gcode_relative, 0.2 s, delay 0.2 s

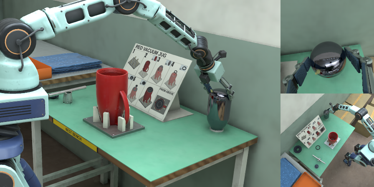R 853 53 886, 61 21 -76, 34 -94 2, 93. Base. Camera -155 -1174 1391, 44 84 -32, 89 -45 5

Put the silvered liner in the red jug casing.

G91 G1 X-0.9 Y0.3 Z20.7 A0.0 B0.0 C0.0 S69.5
